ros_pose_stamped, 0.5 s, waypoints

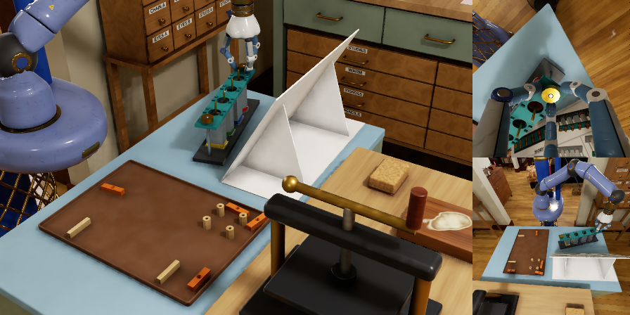R 407 473 929, 0 -1 -100, 91 41 0, 36, tips 0 -26 146, 22 13 147, -22 12 146. Base. Camera 1264 -802 1660, -48 68 -56, 83 56 -3
pose: {position: {x: 0.4069, y: 0.4731, z: 0.9286}, orientation: {x: 0.543, y: 0.840, z: -0.002, w: 0.001}}
gripper: {position: 0.0356}
thumb: {thumb_x: 0.0000, thumb_y: -0.0263, thumb_z: 0.1464}
index: {index_x: 0.0223, index_y: 0.0132, index_z: 0.1468}
middle: {middle_x: -0.0221, middle_y: 0.0123, middle_z: 0.1463}
base: {forward: 0.0000, left: 0.0000, turn_left: 0.000}

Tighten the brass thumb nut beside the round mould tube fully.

pose: {position: {x: 0.4068, y: 0.4733, z: 0.9279}, orientation: {x: 0.031, y: 0.999, z: -0.003, w: 0.002}}
gripper: {position: 0.0355}
thumb: {thumb_x: 0.0000, thumb_y: -0.0260, thumb_z: 0.1471}
index: {index_x: 0.0220, index_y: 0.0132, index_z: 0.1463}
middle: {middle_x: -0.0217, middle_y: 0.0128, middle_z: 0.1463}
